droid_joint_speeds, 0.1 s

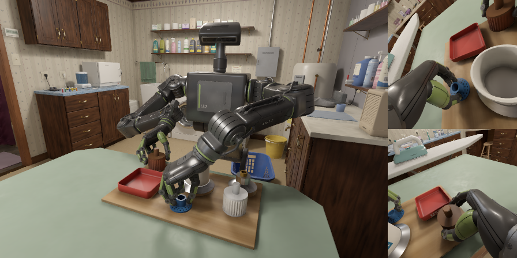R joints 43 35 -61 136 2 -101 130, 459 -94 47, 55 49 -68, 67 -74 0, 59, tips 15 9 124, 24 83 125, 6 83 125, -10 43 56, -22 42 51. L joints 93 22 -103 58 124 -53 -45, 614 69 32, 0 1 -100, -34 94 1, 25, tips 16 -24 124, 23 -66 126, 7 -62 125, -10 -43 56, -22 -41 51. Torso joints 315. Base. Camera 1017 256 355, -89 -34 -29, -36 93 2

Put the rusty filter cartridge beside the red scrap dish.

[0.10, -0.04, 0.12, 0.09, 0.15, -0.17, -0.08, 0.00, 0.000, -0.054, -0.005, -0.005, 0.038, 0.001, 0.000, 0.051, -0.005, 0.000, -0.002, 0.017, 0.005, -0.006, 0.021, 0.20, 0.01, 0.11, -0.01, -0.01, -0.24, 0.11, 0.59, -0.002, -0.015, 0.000, 0.000, 0.000, 0.000, 0.000, 0.000, 0.000, 0.000, 0.007, 0.022, 0.000, 0.001, 0.016, 0.000, 0.000, 0.000, 0.00]
